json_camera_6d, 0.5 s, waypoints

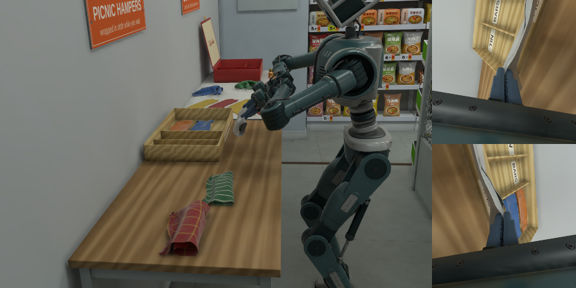R 135 -166 2044, -78 55 29, -61 -77 -20, 2. L 118 -115 1899, -78 54 31, 61 77 20, 2. Base. Camera 706, -4 -94 -34
{"right": {"position": [0.135, -0.166, 2.044], "rotation": [-0.114, 0.329, -0.937, -0.611, -0.767, -0.195], "gripper": 0.002}, "left": {"position": [0.118, -0.115, 1.899], "rotation": [0.131, -0.348, 0.928, 0.606, 0.769, 0.203], "gripper": 0.002}, "base": [0.000, 0.000, 0.000]}

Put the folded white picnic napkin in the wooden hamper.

{"right": {"position": [0.134, -0.166, 2.045], "rotation": [-0.114, 0.329, -0.937, -0.612, -0.767, -0.195], "gripper": 0.000}, "left": {"position": [0.118, -0.115, 1.900], "rotation": [0.131, -0.348, 0.928, 0.606, 0.769, 0.203], "gripper": 0.000}, "base": [0.024, -0.081, 0.005]}
